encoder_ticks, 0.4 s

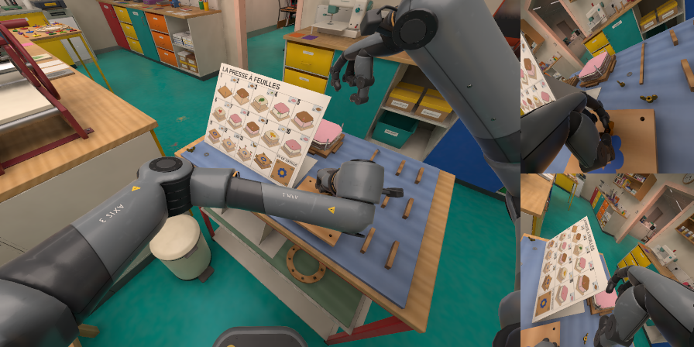R joints 56 61 -18 119 68 -101 43, 561 -200 315, 0 1 -100, 98 17 1, 25, tips 17 18 107, 27 75 109, 6 44 75, -13 40 67. L joints 76 8 -80 96 37 -95 102, 470 -204 53, 0 0 -100, -100 0 0, 1, tips 16 -32 107, 25 -55 109, 6 -45 63, -14 -43 57. Torso joints 565. Base. Head 0 47. Camera 130 -2 520, 68 -1 -73, -1 -100 0
2680,2742,1842,3407,2818,901,2541,25,17,18,107,27,75,109,6,44,75,-13,40,67,2910,2138,1136,3144,2470,972,3213,1,16,-32,107,25,-55,109,6,-45,63,-14,-43,57,565,0,0,2048,2042,2582

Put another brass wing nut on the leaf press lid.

2679,2742,1843,3406,2818,902,2540,25,17,18,107,26,75,109,6,44,74,-13,40,67,2894,2132,1115,3126,2451,998,3217,0,19,-37,106,25,-50,107,6,-45,63,-13,-42,57,565,0,0,2048,2044,2582
